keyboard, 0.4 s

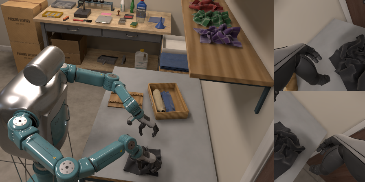R 114 1042 758, 0 100 0, 100 0 -2, 46, tips 15 17 124, 21 77 125, 4 77 125. L 126 1041 990, 0 100 0, -100 0 6, 53, tips 15 -13 124, 22 -81 125, 4 -81 125. Base. Camera 1960, 4 59 80, 100 -6 0

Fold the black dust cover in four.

R> a49 f25 w36 e1 l1 L> a29 f25 s7 e6 l1 z3
